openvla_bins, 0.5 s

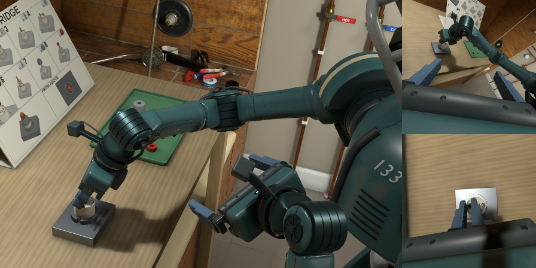R -238 128 1163, -54 65 53, 13 -56 82, 10. L 40 76 891, -47 -17 86, 77 -55 31, 110. Base. Camera 870, 9 -82 -57

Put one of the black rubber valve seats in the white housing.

128 128 128 128 128 128 47 128 128 128 128 128 128 255 128 128 128
